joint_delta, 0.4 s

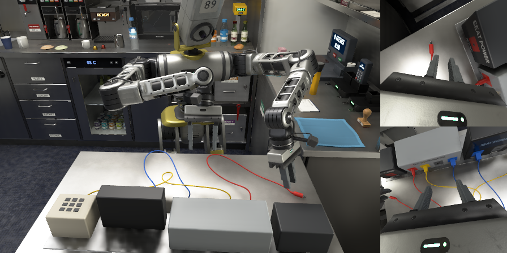R joints 95 18 -79 101 -118 102 -92, 501 -39 176, 55 -10 -83, -19 -98 -1, 60. L joints 110 27 -122 77 92 -71 87, 585 217 75, 27 21 -94, 63 -77 0, 24. Torso joints 390. Base. Camera 1204 -165 676, -85 11 -52, 13 99 -1

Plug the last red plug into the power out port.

R500500500500500500500500 L498519465494507486621500
